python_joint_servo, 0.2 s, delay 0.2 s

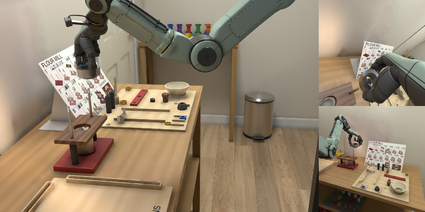R joints -56 43 84 -35 -107 49, 541 495 269, 0 0 -100, 98 -18 0, 64, tips 20 15 149, 32 98 150, 8 97 150, -13 52 68. Torso joints 741. Base. Camera -524 1048 582, 73 -58 -36, -63 -77 -3
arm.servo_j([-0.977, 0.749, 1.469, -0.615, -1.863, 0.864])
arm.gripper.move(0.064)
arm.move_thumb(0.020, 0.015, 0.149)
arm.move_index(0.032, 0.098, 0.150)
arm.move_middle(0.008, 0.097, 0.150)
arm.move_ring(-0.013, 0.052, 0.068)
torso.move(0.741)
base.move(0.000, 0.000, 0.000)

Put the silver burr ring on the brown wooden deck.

arm.servo_j([-1.094, 0.775, 1.349, -0.632, -1.841, 1.001])
arm.gripper.move(0.049)
arm.move_thumb(0.024, 0.057, 0.139)
arm.move_index(0.029, 0.076, 0.147)
arm.move_middle(0.007, 0.077, 0.144)
